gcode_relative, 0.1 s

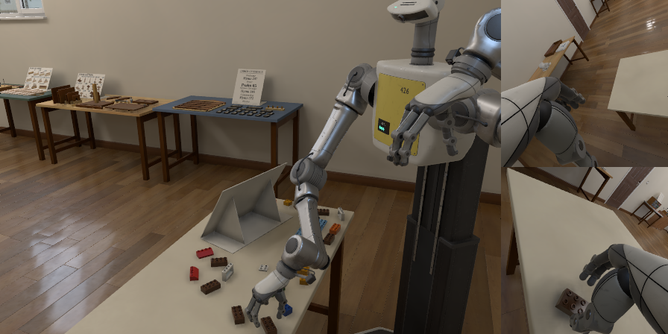R 575 87 49, 0 0 -100, 100 -1 0, 56, tips 13 14 134, 25 87 135, 6 87 135, -11 43 71. L 403 451 666, 0 0 -100, -100 0 0, 104, tips 9 10 133, 25 -112 135, 6 -113 135, -11 -113 131. Base. Camera 940 1059 917, -29 -89 -34, -95 32 -2

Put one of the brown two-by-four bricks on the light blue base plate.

T1 G91 G1 X-1.9 Y-4.6 Z-2.1 A0.0 B0.0 C0.0 S51.6
T1 M100 (thumb) 0.9 3.1 0.0
T1 M100 (index) 0.0 -3.0 0.0
T1 M100 (middle) 0.0 -4.3 0.1
